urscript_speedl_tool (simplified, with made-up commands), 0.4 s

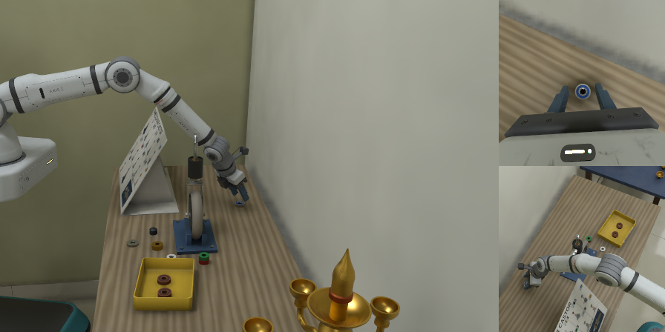R 12 724 1604, 38 86 33, 66 0 -75, 51. Camera 767, 2 36 93, 100 -6 0

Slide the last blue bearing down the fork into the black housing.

speedl(in_tool([-0.023, 0.003, 0.050, 0.00, 0.00, 0.00]), a=5)
rq_move(229)
